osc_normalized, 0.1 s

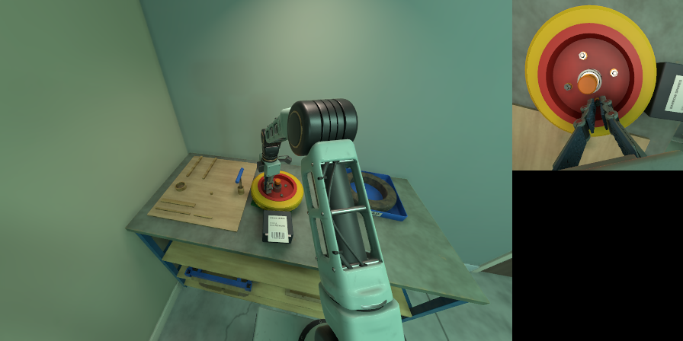R 569 204 990, 1 0 -100, -86 -51 0, 12. Base. Camera 2 151 1593, 74 14 -65, 19 -98 0

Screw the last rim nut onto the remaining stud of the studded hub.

[0.000, 0.000, 0.000, 0.001, -0.013, -0.315, 1.00, 0.000, 0.000, 0.000]
